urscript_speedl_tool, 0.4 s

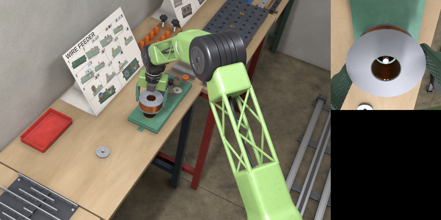R 56 1242 1231, 0 100 0, 98 0 -19, 100. Base. Camera 1352, 7 72 69, 100 -9 0

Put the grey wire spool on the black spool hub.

speedl(in_tool([0.000, 0.000, 0.021, 0.00, 0.00, 0.00]), a=5)
rq_move(40)
set_base([0.000, 0.000, 0.000])
